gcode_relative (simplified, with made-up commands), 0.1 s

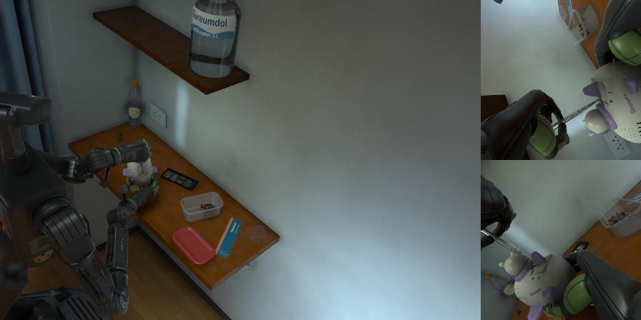R 459 17 80, 45 88 -11, 89 -46 -3, 73, tips 16 3 125, 21 92 126, 4 90 125, -12 85 121, -28 104 102. L 475 27 234, 76 62 -19, -63 77 -1, 0, tips 18 -34 107, 19 -52 107, 7 -46 62, -10 -44 55, -22 -42 50. Base. Camera -286 -1063 1271, 61 49 -62, 71 -69 14

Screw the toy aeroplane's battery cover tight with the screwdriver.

T1 G91 G1 X0.0 Y0.0 Z0.0 A0.0 B0.0 C0.0 S57.8
T2 G91 G1 X0.1 Y0.1 Z-0.5
